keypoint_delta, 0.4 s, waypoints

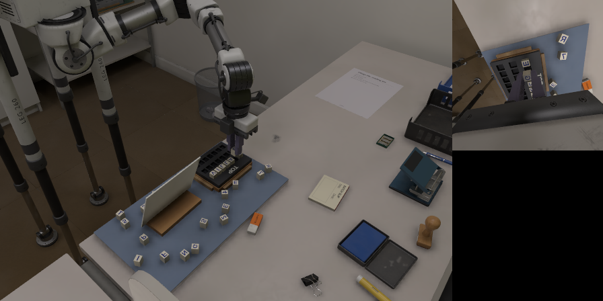R 29 664 778, 0 100 0, 75 0 -66, 15. Camera 1494, 0 65 76, 100 -1 0

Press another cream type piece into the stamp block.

R500506500511500490489500510
